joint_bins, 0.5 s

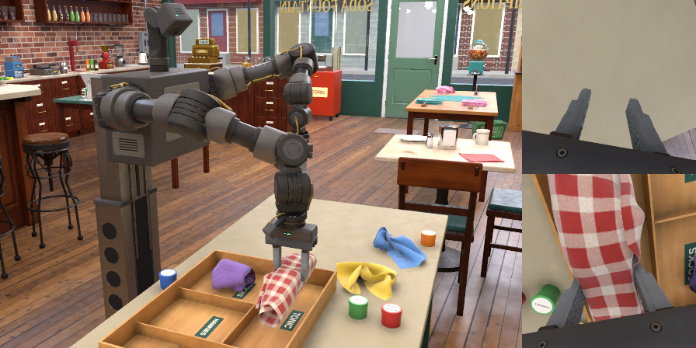R joints 97 27 -128 55 -64 24 31, 649 -388 115, 0 0 -100, -100 -1 0, 53. L joints 111 31 -122 121 -63 5 -138, 452 228 171, 0 0 -100, -71 71 0, 43. Torso joints 764. Base. Camera 1024 -1427 657, -38 88 -26, 92 40 0

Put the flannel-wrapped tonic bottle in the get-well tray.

123 127 128 125 132 127 127 84 128 128 128 128 128 128 128 101 128 128 128 128
